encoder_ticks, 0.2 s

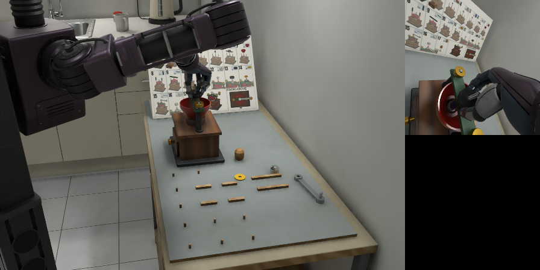R joints 113 41 -120 125 57 -61 87, 474 -87 212, -1 0 -100, 99 16 -1, 35, tips 12 15 105, 21 62 105, 5 62 106, -8 33 50, -18 33 45. Torso joints 687. Base. Camera -318 -889 656, 63 62 -46, 70 -72 0
3334,2515,686,3476,2694,1351,3036,35,12,15,105,21,62,105,5,62,106,-8,33,50,-18,33,45,687,0,0,2048

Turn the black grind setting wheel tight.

3379,2366,639,3442,2789,1178,3418,20,15,32,101,19,51,104,5,53,103,-8,34,49,-17,33,44,688,0,0,2048
